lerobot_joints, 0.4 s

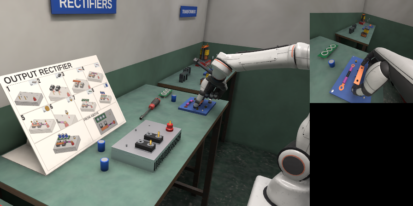R joints 17 -14 121 -55 55 84, 520 -238 33, 37 0 -93, 5 -100 2, 60, tips 22 10 176, 21 121 178, 9 62 106, -14 57 94, -31 55 85. Torso joints 256. Base. Camera 155 950 476, 43 -83 -36, -88 -48 6
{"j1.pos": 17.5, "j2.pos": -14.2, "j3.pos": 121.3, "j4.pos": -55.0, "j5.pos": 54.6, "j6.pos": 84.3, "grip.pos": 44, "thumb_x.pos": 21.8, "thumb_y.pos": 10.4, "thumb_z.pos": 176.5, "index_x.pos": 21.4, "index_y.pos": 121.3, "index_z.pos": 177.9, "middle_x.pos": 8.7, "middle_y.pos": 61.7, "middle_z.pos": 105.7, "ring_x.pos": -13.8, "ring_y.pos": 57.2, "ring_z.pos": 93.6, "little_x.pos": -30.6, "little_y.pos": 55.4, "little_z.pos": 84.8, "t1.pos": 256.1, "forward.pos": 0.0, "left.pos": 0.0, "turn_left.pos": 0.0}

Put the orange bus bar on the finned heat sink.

{"j1.pos": 17.2, "j2.pos": -14.3, "j3.pos": 121.7, "j4.pos": -56.0, "j5.pos": 54.3, "j6.pos": 85.4, "grip.pos": 30, "thumb_x.pos": 21.8, "thumb_y.pos": 18.1, "thumb_z.pos": 176.4, "index_x.pos": 21.4, "index_y.pos": 112.0, "index_z.pos": 177.9, "middle_x.pos": 8.7, "middle_y.pos": 61.7, "middle_z.pos": 104.7, "ring_x.pos": -13.8, "ring_y.pos": 57.3, "ring_z.pos": 93.2, "little_x.pos": -29.6, "little_y.pos": 55.4, "little_z.pos": 83.8, "t1.pos": 256.2, "forward.pos": 0.0, "left.pos": 0.0, "turn_left.pos": 0.0}
